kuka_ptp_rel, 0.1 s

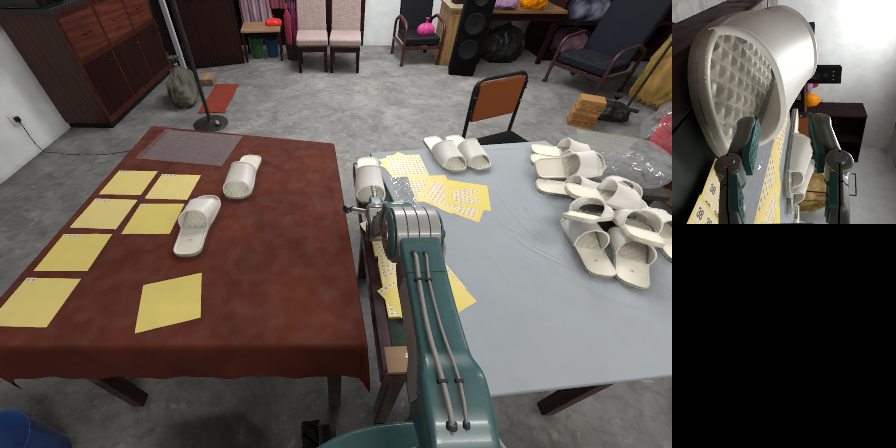R joints 4 73 68 3 -43 -91, 829 -63 791, 98 -10 -14, 14 -2 99, 31. Base. Head -6 46. Camera 23 146 1484, 69 -7 -72, -10 -99 0

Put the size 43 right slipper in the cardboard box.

PTP_REL {A1 0.08, A2 0.89, A3 -2.01, A4 -0.41, A5 1.15, A6 0.27}
